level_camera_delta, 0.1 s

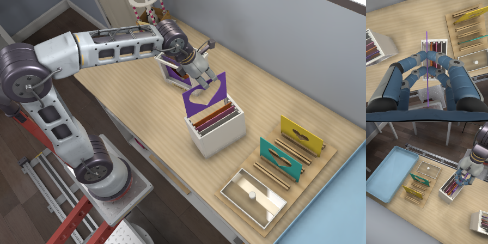R -99 872 723, 28 95 15, 49 -1 -87, 0, tips 18 -7 146, 18 6 146, -18 8 147, -18 -7 147. Base. Camera 1195, -17 83 54, 98 21 0

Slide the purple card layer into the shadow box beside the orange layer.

R500506500500499500500t500502499i500497499m500495498r500505498
